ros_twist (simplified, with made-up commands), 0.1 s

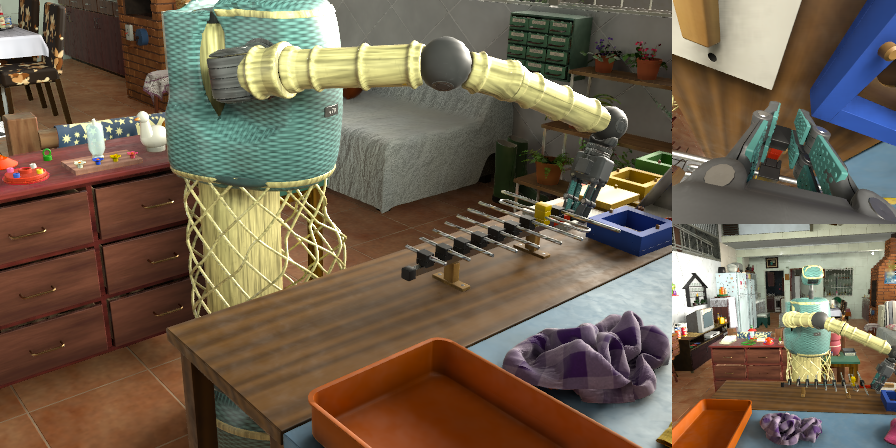R 826 149 63, -12 -42 -90, 96 -29 0, 22. Base. Camera 1285 -1587 706, -52 77 -37, 83 56 0

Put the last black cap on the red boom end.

twist: {linear: {x: -0.008, y: -0.003, z: 0.005}, angular: {x: 0.00, y: 0.00, z: 0.00}}
gripper: {position: 0.013}
cmd_vel: {linear: {x: 0.000, y: 0.000}, angular: {z: 0.00}}
